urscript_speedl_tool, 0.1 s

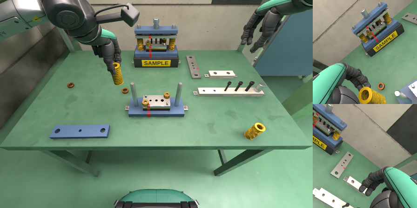R 286 197 388, 0 100 1, 1 -1 100, 30, tips 15 25 124, 24 69 126, 6 70 125, -10 40 66, -21 39 59. L -133 252 349, -1 100 -1, 0 -1 -100, 25, tips 15 -26 124, 24 -67 125, 6 -66 125, -10 -42 56, -22 -41 51. Base. Head 0 44. Camera 465, 0 78 62, 100 0 0

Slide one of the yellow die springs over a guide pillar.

speedl(in_tool([0.000, 0.000, 0.000, 0.00, 0.00, 0.00]), a=5) # right
rq_move(176) # right
set_thumb([0.000, 0.000, 0.000]) # right
set_index([0.000, 0.000, 0.000]) # right
set_middle([0.000, 0.000, 0.000]) # right
set_ring([0.000, 0.000, 0.000]) # right
set_little([0.000, 0.000, 0.000]) # right
speedl(in_tool([0.128, 0.019, -0.036, 0.00, 0.00, 0.00]), a=5) # left
rq_move(227) # left
set_thumb([0.000, 0.000, 0.000]) # left
set_index([0.000, 0.000, 0.000]) # left
set_middle([0.000, 0.000, 0.000]) # left
set_ring([0.000, 0.000, 0.000]) # left
set_little([0.000, 0.000, 0.000]) # left
set_base([0.000, 0.000, 0.00])
set_head([0.00, 0.00])
